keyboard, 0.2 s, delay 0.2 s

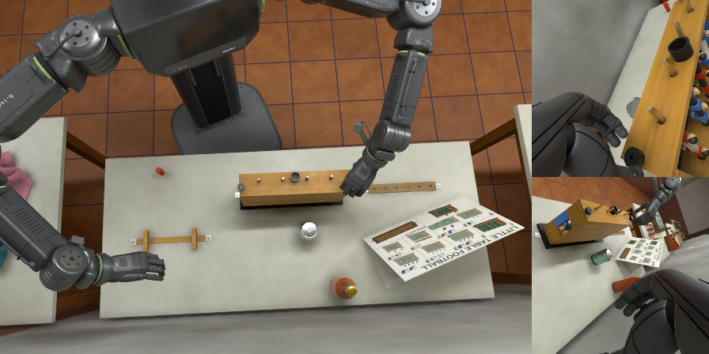R -286 951 -21, 12 94 -32, 93 0 37, 50, tips 12 8 104, 18 70 106, 4 71 106, -11 71 102, -23 73 92. L 228 1069 222, 1 100 1, 59 -1 81, 31, tips 13 -17 105, 17 -62 105, 4 -60 106, -10 -61 102, -23 -62 92. Base. Camera 1946, 0 98 21, 100 0 0

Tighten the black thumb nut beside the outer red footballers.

R> x1 L> s1 q19 x1 index 0 1 1
